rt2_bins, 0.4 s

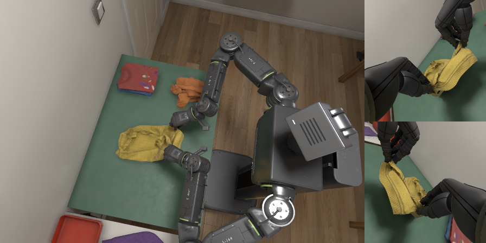R 456 -76 174, 16 6 -98, 91 38 17, 1, tips 13 30 106, 19 44 106, 3 45 106, -11 39 102, -23 40 92. L 452 50 184, 16 -6 -98, -92 36 -17, 0, tips 11 -33 105, 14 -45 106, 3 -43 105, -10 -38 103, -23 -40 92. Base. Camera 423 269 1155, 1 -36 -93, -98 -20 7

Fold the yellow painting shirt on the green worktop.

0 153 128 154 132 121 128 255 128 128 128 128 128 128 128 128 128 128 128 128 128 128 128 154 129 154 126 121 128 255 128 128 128 128 128 128 128 128 128 128 128 128 128 128 128 128 128 128
